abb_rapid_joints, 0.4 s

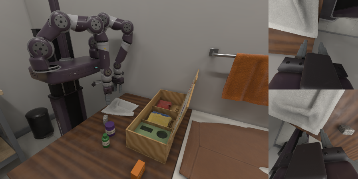R joints -59 43 38 97 -1 5 12, 219 72 78, -2 -4 -100, 75 -66 1, 47. L joints 28 26 67 112 0 -22 -119, 175 252 80, -5 -3 -100, -100 0 5, 41. Torso joints 841. Base. Camera 793 -530 532, -46 79 -41, 87 50 -1
T_ROB_R: MoveAbsJ [-58.8,43.3,37.6,97.2,-1.5,4.7,11.7], vmax, fine, tool0;
T_ROB_R: g_MoveTo 47.4;
T_ROB_L: MoveAbsJ [28.4,26.1,67.0,111.9,0.1,-21.8,-118.6], vmax, fine, tool0;
T_ROB_L: g_MoveTo 40.7;
Set_torso [841.1];
Set_base [0.0,0.0,0.0];

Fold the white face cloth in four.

T_ROB_R: MoveAbsJ [-54.5,38.2,35.7,100.4,0.3,7.7,-2.1], vmax, fine, tool0;
T_ROB_R: g_MoveTo 37.4;
T_ROB_L: MoveAbsJ [21.6,19.9,62.0,116.9,0.5,-16.6,-112.2], vmax, fine, tool0;
T_ROB_L: g_MoveTo 33.7;
Set_base [-0.1,0.1,0.0];
